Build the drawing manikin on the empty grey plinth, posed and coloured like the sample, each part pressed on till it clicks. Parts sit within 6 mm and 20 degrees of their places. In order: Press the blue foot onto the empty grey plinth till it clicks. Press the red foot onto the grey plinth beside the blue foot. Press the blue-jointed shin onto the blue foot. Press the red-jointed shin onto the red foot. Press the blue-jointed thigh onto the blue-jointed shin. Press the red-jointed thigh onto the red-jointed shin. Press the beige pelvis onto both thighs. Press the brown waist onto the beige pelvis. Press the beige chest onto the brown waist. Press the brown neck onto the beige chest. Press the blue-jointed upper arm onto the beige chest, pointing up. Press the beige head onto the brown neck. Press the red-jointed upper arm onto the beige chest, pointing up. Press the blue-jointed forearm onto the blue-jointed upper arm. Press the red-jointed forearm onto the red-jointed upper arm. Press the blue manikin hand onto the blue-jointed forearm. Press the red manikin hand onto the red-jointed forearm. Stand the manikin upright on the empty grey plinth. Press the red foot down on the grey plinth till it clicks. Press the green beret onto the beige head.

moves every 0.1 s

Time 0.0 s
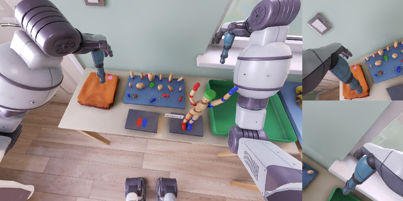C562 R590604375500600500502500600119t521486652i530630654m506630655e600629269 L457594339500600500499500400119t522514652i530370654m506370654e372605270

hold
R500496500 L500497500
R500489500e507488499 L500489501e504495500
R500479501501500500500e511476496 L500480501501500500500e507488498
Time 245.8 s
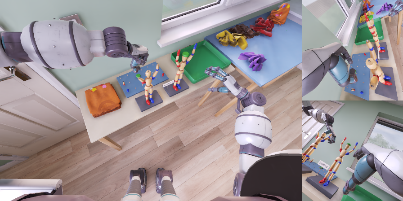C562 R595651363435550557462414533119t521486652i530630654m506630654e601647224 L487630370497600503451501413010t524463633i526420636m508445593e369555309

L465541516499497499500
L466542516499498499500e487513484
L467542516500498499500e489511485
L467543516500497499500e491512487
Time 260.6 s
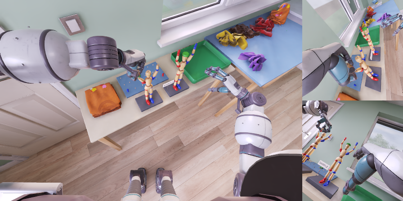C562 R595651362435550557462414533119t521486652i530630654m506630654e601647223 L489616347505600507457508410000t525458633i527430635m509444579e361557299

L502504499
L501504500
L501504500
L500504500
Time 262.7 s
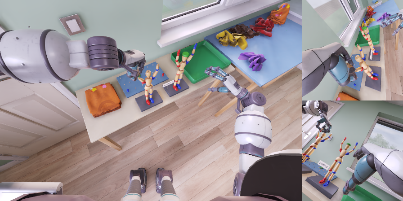C562 R595651363435550557462414533119t521486652i530630654m506630654e601647224 L488616347504600505457506410000t525458633i527430635m509444579e361557299

L494496501495500503500t501494497
L496498500497500502500i501506497
hold
hold
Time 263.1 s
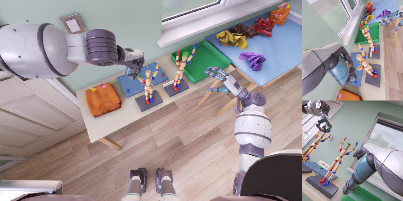C562 R595652363435550557462414533119t521486652i530630654m506630654e601647224 L487616347501600501457501410000t525458633i527430635m509444579e361555300

Lt501493497
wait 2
L500501500i501507497
L502501499501500499500t501492497
L504502498502500498500
L504501498503500498500
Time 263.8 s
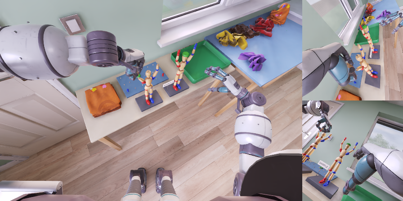C562 R595652363435550557462414533119t521486652i530630654m506630654e601647224 L487616346502600502457503410000t525458633i527430636m509444579e361556300

L504502498504500497500t501492496
L504503499505500497500
L503505499504500497500
L502504499
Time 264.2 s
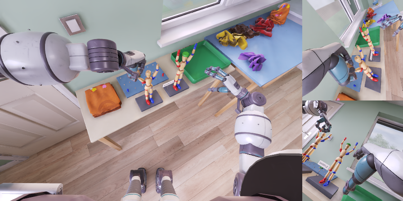C562 R595652363435550557462414533119t521486652i530630654m506630654e601647224 L489617346506600508458510410000t525458633i527430636m509444579e360558298

L501504499501500499500
L501503499
L500503500
L500502500
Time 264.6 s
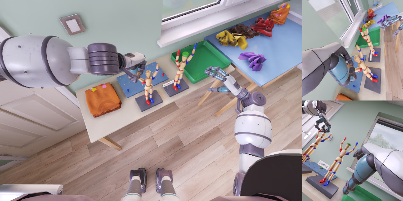C562 R595652363435550557462414533119t521486652i530630654m506630654e601647224 L489618346507599509458511410000t525458633i527430636m509444579e360560298

L500503500
L500503500
L500504500
L500505500
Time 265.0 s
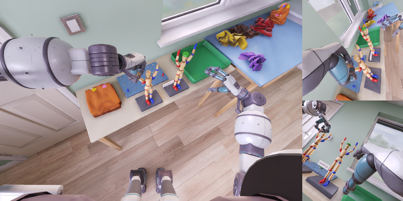C562 R595651363435550557462414533119t521486652i530630654m506630654e601647224 L489619346507599509458511410000t525458633i527430636m509444579e360560298

L500507500e500500500
L500500500
L500499501
hold
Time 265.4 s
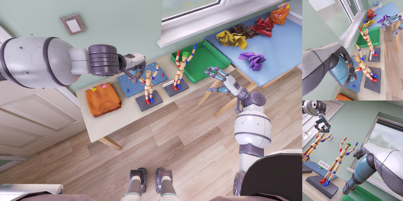C562 R595652363435550557462414533119t521486652i530630654m506630654e601647224 L489620346507599509458511410001t525458633i527430635m509444579e360560298

hold
hold
hold
Lt500493497
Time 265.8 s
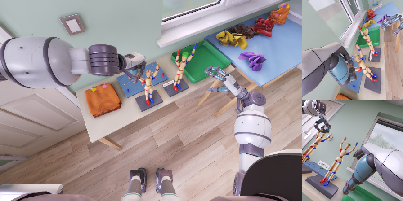C562 R595652363435550557462414533119t521486652i530630654m506630654e601647224 L489620346507599509458511410001t525458633i527430635m509444579e360560298

Lt500494498i501505498
L500497500
L500493500
L499492502498500502500i501505497
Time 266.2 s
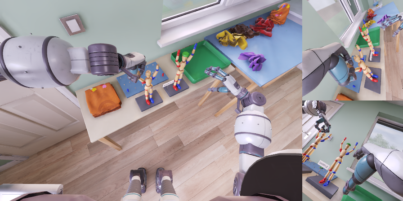C562 R595652363435550557462414533119t521486652i530630654m506630654e601647224 L489618346507599509458511410000t524458633i527430636m509444579e360559298

L497493503495500503500
L495495504494500504500
L493496504494500504500i501506497
L495498503t501493497
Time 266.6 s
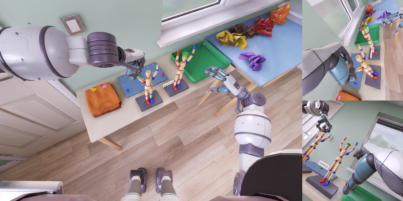C562 R595652363435550557462414533119t521486652i530630654m506630654e601647224 L487616347502600502457503410000t524458633i527430635m509444579e361555300

hold
hold
hold
hold
L501501499i501507497
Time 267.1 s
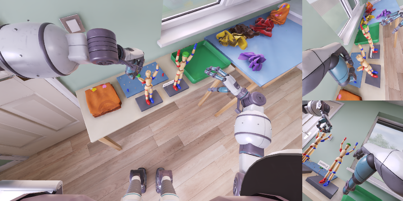C562 R595652363435550557462414533119t521486652i530630654m506630654e601647224 L487616348501600501457501410000t524458633i527430635m509444579e361555300

L502501498501500501500t501492497
L503501497502500501500
L504501496503500501500
L504502496504500501500t502492496
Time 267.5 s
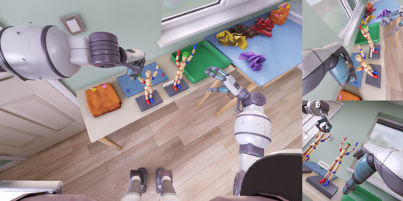C562 R595652363435550557462414533119t521486652i530630654m506630654e601647224 L488616347500600503458503410000t524458633i527430636m509444579e362556301

L504503496505500501500
L503504496505500501500
L502504497
L502504498
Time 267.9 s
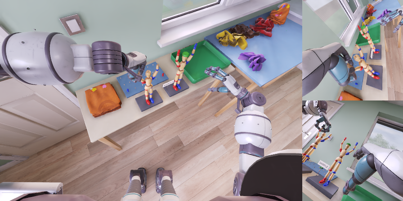C562 R595652363435550557462414533119t521486652i530630654m506630654e601647224 L489618345499600509457508410000t524458633i527430636m509444579e363558302

L501503500501500500500
L500503500
L500503500
L500503500
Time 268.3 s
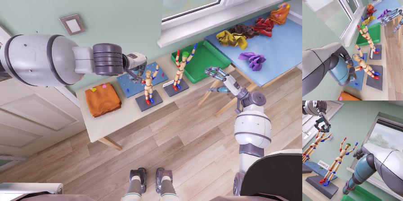C562 R595652363435550557462414533119t521486652i530630654m506630654e601647224 L489619345499600510457508410000t524458633i527430636m509444579e363559302

L500503500
L500503500
L500505500
L500506500
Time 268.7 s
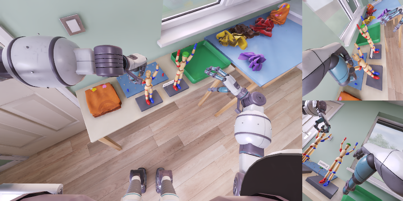C562 R595652363435550557462414533119t521486652i530630654m506630654e601647224 L489621345499600510457508410000t524458633i527430636m509444579e364560301

L500505500
L500503500
hold
hold
Lt501490496i502509496
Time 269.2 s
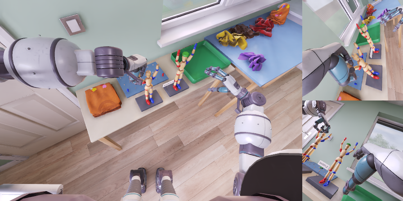C562 R595652363435550557462414533119t521486652i530630654m506630654e601647224 L489621345499600510457509410000t524458633i527430635m509444579e364561301

Lt502485493i503513493
Lt502484492i503514492
L499504500t502483492i502515492
L498506500
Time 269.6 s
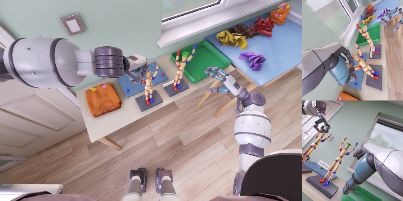C562 R595652363435550557462414533119t521486652i530630654m506630654e601647224 L489621345499600510457509410000t523457633i530431635m509444579e363561301

L498508499
L498509499
L498510499
L498511500
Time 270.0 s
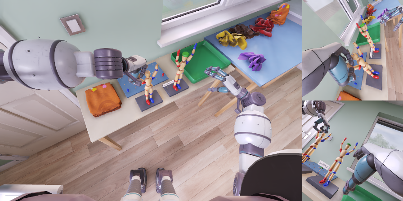C562 R595652363435550557462414533119t521486652i530630654m506630654e601647224 L489622345499599510457509410000t522457633i530431635m509444579e363561301

L499509500
R500501501 L501501501500500500500
L502500502
hold
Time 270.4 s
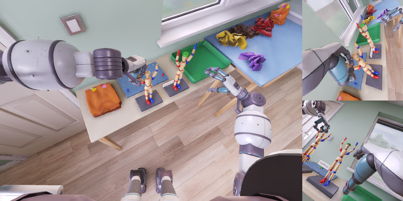C562 R595652363435550557462414533119t521486652i530630654m506630654e601647224 L489622345500599510458509410000t522457633i530432634m509444579e363561300

hold
hold
hold
hold
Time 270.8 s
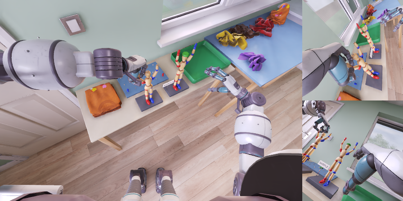C562 R595652363435550557462414533119t521486652i530630654m506630654e601647224 L489622345500599510458509410000t522457633i530432634m509444579e363561300

L501503501499500501500
L501505501
L501506501
L499506501
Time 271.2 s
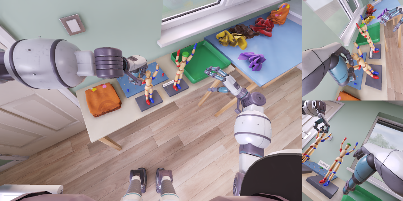C562 R595652363435550557462414533119t521486652i530630654m506630654e601647224 L489622345500600510457508410000t522457633i530432634m509444579e363562301

L499506503
L498506504
L498506504
L498506504
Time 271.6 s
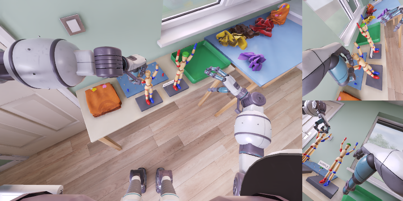C562 R595652363435550557462414533119t521486652i530630654m506630654e601647224 L489622346500600509457508410000t522457633i530432634m509444579e363561301

hold
L499506503
hold
hold
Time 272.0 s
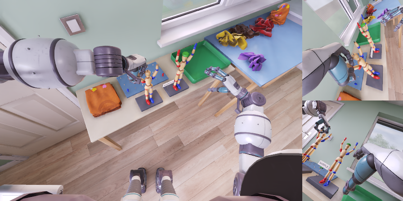C562 R595652363435550557462414533119t521486652i530630654m506630654e601647224 L488622347500600509457508410000t522457632i530432634m509444579e363561300

hold
L500504500
L501503499
L501503499
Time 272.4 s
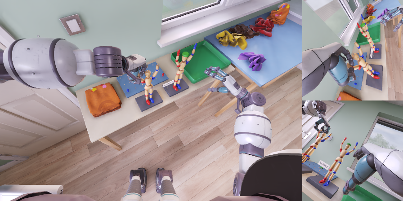C562 R595652363435550557462414533119t521486652i530630654m506630654e601647224 L489622346500600509457508410000t522457633i530432634m509444579e363561300

hold
hold
L500500501500500500500
hold
L500501501
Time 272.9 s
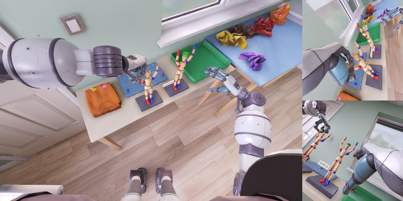C562 R595652363435550557462414533119t521486652i530630654m506630654e601647224 L489622346500600509457508410000t522457633i530432634m509444579e363561300

hold
hold
L500500500500500500500
hold
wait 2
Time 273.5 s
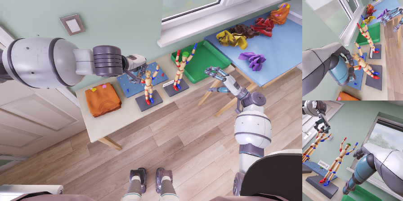C562 R595652363435550557462414533119t521486652i530630654m506630654e601647224 L489621346500600509457508410000t522457633i530432634m509444579e363561300

Lt504487494i500512494
Lt502494498i500505498
Lt500501500i501500500
Li500499500
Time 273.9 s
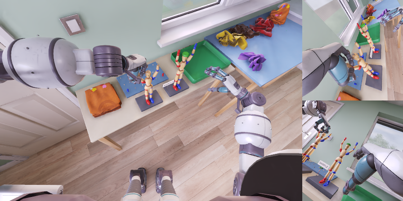C562 R595652363435550557462414533119t521486652i530630654m506630654e601647224 L489621346500600509457508410000t522458633i530432634m509444579e363561300

Lt500501500i500499500
Lt500501500i500498501
Lt500502500i500497501
Lt500506500i499490501m500500503
Lt501507500i498486501m500502506
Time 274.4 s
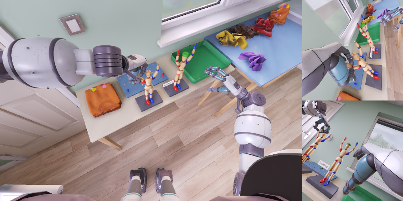C562 R595652363435550557462414533119t521486652i530630654m506630654e601647224 L489622346500600508457508410006t522462633i530428634m509444580e363561300

Lt502504500i496485501m500501512
Lt502500500i496486501m500501511
Li495487501m500500511
Li496489500m500502515
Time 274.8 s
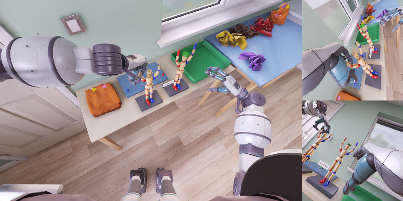C562 R595652363435550557462414533119t521486652i530630654m506630654e601647224 L489621346501600507457507410011t524464633i528421636m509444584e363561301

L500500502i495490499m500502516
L499496501503500502500i494491499m499501517
L499484500i494492498m499499517
L500471499i495497499
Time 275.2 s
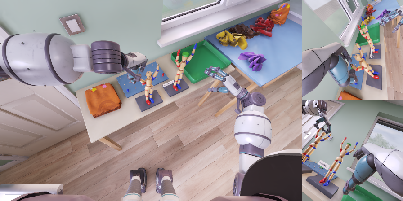C562 R595652363435550557462414533119t521486652i530630654m506630654e601647223 L489616345500600509457507410016t524464633i525411636m508445602e363559300

L499469498502501501500i500506499m500500499
L496477500501504500500i501508500m500501494
L489490506500510500500i501507500e485484486
L484502510499516500500
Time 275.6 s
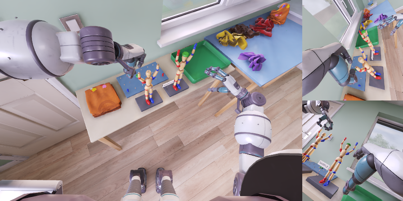C562 R595652363435550557462414533119t521486652i530630654m506630654e601647224 L486609347500600510448508415011t524464633i526419635m508446597e359554299

L481512513499519500500i500502500m500501497
L481517513498520500500
L483521513498521500500m500500498
L485523512499521499500m500499498
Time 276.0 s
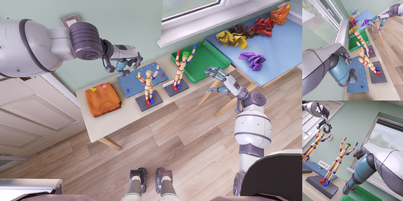C562 R595652363435550557462414533119t521486652i530630654m506630654e602647224 L480615351501600508429506430010t524464633i526420635m508447595e353551290

L486525512499521499500
L486526512499520500500
L489527512499520500500
L491529510498521500500e505500507
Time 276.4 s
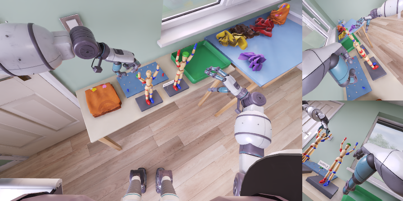C562 R595652363435550557462414533119t521486652i530630654m506630654e601647224 L474627356503600506410505457011t524464633i526420635m508446593e352550289

L492530510498521500500e508503510
L493529510499520500500e509508512
L494532508499520500500e511514513
L495531508500521501500
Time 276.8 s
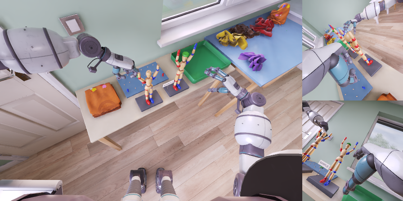C562 R595652362435550557462414534119t521486652i530630654m506630654e601647223 L471639359504600503401505484011t524464633i526420635m508446593e355553293

L495528509500521501500
L495531508499521501500
L495531508499520501500
L496529509500520501500
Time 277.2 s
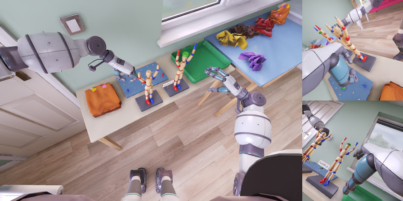C562 R595652363435550557462414533119t521486652i530630654m506630654e601647224 L469651363504600502401504513011t524464633i526420635m508446593e362562299

L495529508500520502500e521515518
L495529507500521502500e523514519
L495527508500521502500e523513518
L495527508500521501500e524514518
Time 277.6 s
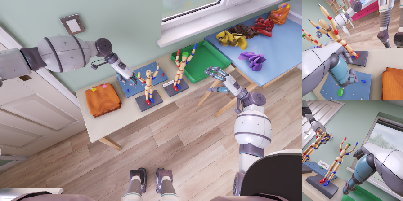C562 R595652363435550557462414533119t521486652i530630654m506630654e601647224 L467663366503600500409502542011t524464633i526420635m508446593e370568306

L494527508500520502500
L493526508500520502500
L493527508500520502500
L494529507501520502500
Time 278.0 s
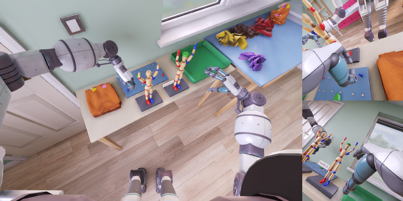C562 R595652363435550557462414533119t521486652i530630654m506630654e601647224 L465674369502600500425502566011t524464633i526420635m508446593e381574312

L495526506501516502500
L497520504501510502500e518506510
L498512502500505501500
L499505500
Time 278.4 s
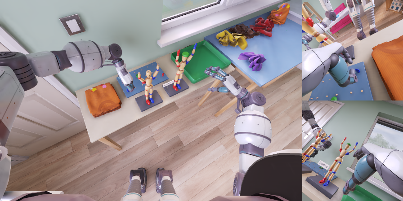C562 R595652363435550557462414533119t521486652i530630654m506630654e601647224 L463681370501600500434501575011t524464633i526420635m508446593e388578316

hold
hold
hold
hold
L499503500
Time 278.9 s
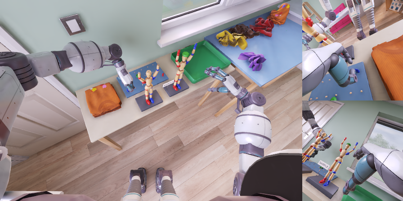C562 R595652363435550557462414533119t521486652i530630654m506630654e601647224 L463681370501600500434501575011t524464633i526420635m508446593e388578316

L498507499
L498515499
L499520499
L500521500
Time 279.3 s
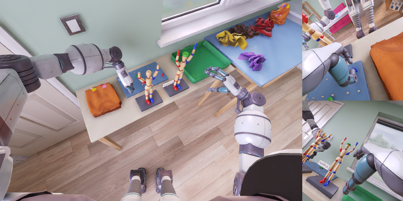C562 R595652363435550557462414533119t521486652i530630654m506630654e601647224 L463685370501600500434501575011t524464633i526420635m508446593e390581316

L500518500
L500514500
L500510500e504502502
L500506500
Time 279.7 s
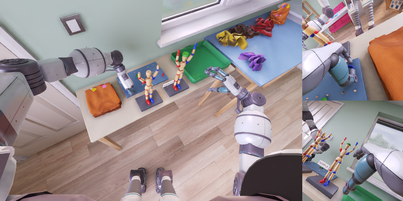C562 R595652363435550557462414533119t521486652i530630654m506630654e601647224 L463693370501600500434501575011t524464633i526420635m508446593e392584316

L500504500
hold
hold
R500500500
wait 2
L500501500
L500502500
L500503500i500499500
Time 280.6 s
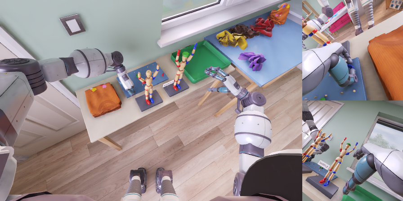C562 R595652363435550557462414533119t521486652i530630654m506630654e601647224 L463694370501600500434501575010t524464633i526420635m508446593e393584316

L500500500
hold
hold
Li500500501
hold
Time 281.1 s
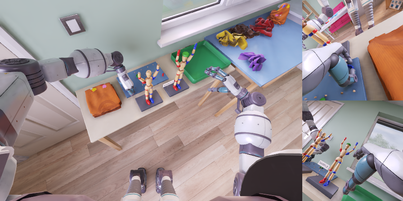C562 R595652363435550557462414533119t521486652i530630654m506630654e601647224 L463693370501600500434501575011t524464633i526420635m508446593e393584316

hold
Lt500499500i500501500
Lt500496500i500505500
hold
Lt500497500i500505500
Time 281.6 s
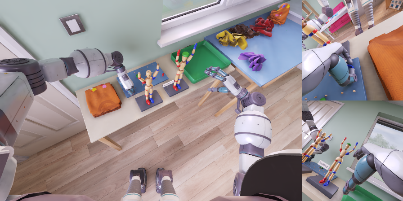C562 R595652363435550557462414533119t521486652i530630654m506630654e601647224 L463693370501600500434501575007t524462633i526423635m508446593e393584316

Lt500502500i500505500
Li500505500
Li500505500
Li500505500
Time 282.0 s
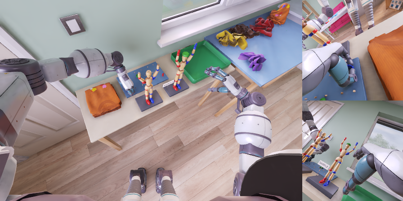C562 R595652363435550557462414533119t521486652i530630654m506630654e601647224 L463693370501600500434501575005t524463633i527429635m508446593e393584316

Li500505500
Lt500498500i500501500
Lt500495499i500501499m500500498
Lt501494498i501502498m500501496
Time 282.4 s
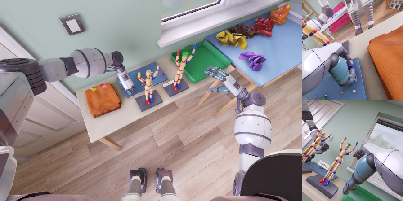C562 R595652363435550557462414533119t521486652i530630654m506630654e601647224 L463693370501600500434500575002t524462633i527432635m508446593e393584316

L500501500t501495499i501503499
L500501500m500500496
Lt501498500i500502500m500500496
L500502500i500502499
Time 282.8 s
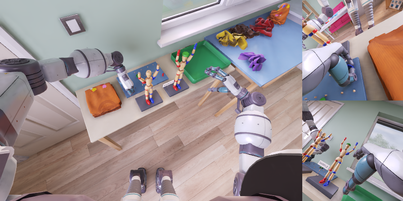C562 R595652363435550557462414533119t521486652i530630654m506630654e601647224 L463693370501600500434500575000t524460633i528432635m508446587e393584316

Lt500497499m500499497
hold
L500501500i500502499m500499497
Lt501496499
Lm500500498
Lm500500498
hold
